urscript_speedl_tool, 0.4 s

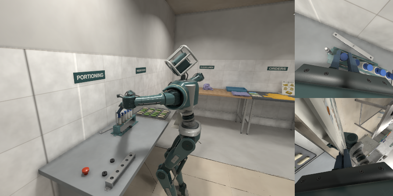R 384 451 1553, 12 68 -72, 80 -50 -34, 2. L -254 440 1185, -56 82 13, 23 0 97, 21. Base. Camera 638, 0 25 97, 100 -1 0

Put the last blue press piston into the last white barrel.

speedl(in_tool([0.000, 0.000, 0.000, 0.00, 0.00, 0.00]), a=5) # right
rq_move(254) # right
speedl(in_tool([-0.014, 0.001, 0.019, 0.00, 0.00, 0.00]), a=5) # left
rq_move(217) # left
set_base([0.000, 0.000, 0.000])
